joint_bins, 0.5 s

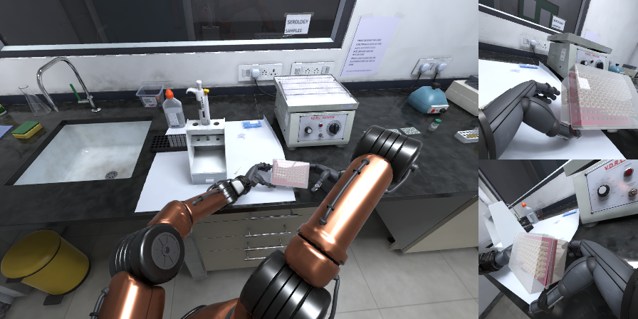R joints 95 42 -2 85 63 88 -64, 167 -578 41, 53 79 -30, 80 -59 -14, 81, tips 13 -21 98, 17 99 98, 4 100 100, -10 100 97. L joints -45 94 21 56 -79 -23 98, 267 -522 28, -61 -67 -42, -70 71 -12, 70, tips 13 2 104, 18 -81 105, 3 -80 105, -11 -81 102. Torso joints 81. Camera 33 -63 613, 46 -54 -70, -76 -65 0

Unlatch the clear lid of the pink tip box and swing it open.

128 130 129 125 129 128 126 255 128 128 128 128 128 128 128 128 128 128 128 128 124 132 124 115 114 127 149 255 127 146 120 128 114 124 128 114 125 128 115 124 128
